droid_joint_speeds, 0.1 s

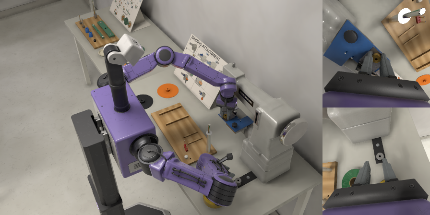R joints 96 59 42 129 -4 64 86, 455 -224 117, 64 3 -77, 4 -100 0, 34. L joints 107 2 48 63 106 76 -117, 591 34 212, 1 0 -100, -63 77 0, 23. Torso joints 825. Base. Camera -204 -1096 1627, 26 67 -70, 91 -42 -6

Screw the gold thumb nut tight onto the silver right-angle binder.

[0.00, 0.00, 0.00, 0.00, 0.00, 0.00, 0.00, 0.63, 0.00, 0.00, 0.00, 0.00, 0.00, 0.00, 0.00, 1.00, 0.000, 0.000, 0.000, 0.00]
